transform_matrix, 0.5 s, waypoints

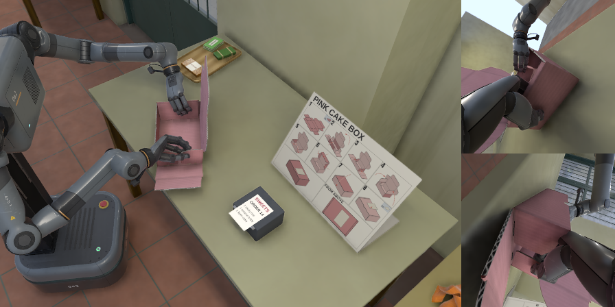R 590 -91 64, 93 -1 -36, 1 100 1, 0, tips 17 36 123, 24 50 125, 6 51 123, -13 48 121. L 587 151 42, 37 -17 -91, 10 98 -15, 10, tips 17 -40 121, 25 -67 124, 6 -66 123, -14 -65 121. Base. Camera 655 -959 1107, 7 63 -77, 99 -10 0
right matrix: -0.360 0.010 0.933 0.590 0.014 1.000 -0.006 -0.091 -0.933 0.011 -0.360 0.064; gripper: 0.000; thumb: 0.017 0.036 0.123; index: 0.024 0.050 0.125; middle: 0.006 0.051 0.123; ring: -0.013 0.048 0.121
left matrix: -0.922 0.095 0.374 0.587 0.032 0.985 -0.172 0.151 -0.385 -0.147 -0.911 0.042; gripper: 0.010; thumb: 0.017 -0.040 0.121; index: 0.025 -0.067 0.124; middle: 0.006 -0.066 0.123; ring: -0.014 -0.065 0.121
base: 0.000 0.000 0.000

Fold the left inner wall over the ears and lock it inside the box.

right matrix: -0.350 0.011 0.937 0.591 0.013 1.000 -0.007 -0.090 -0.937 0.010 -0.350 0.063; thumb: 0.020 0.055 0.116; index: 0.023 0.034 0.117; middle: 0.006 0.046 0.121
left matrix: -0.925 0.128 0.358 0.587 0.023 0.959 -0.283 0.153 -0.379 -0.253 -0.890 0.041; gripper: 0.000; thumb: 0.022 -0.064 0.111; index: 0.025 -0.052 0.119; middle: 0.006 -0.057 0.120; ring: -0.014 -0.060 0.120
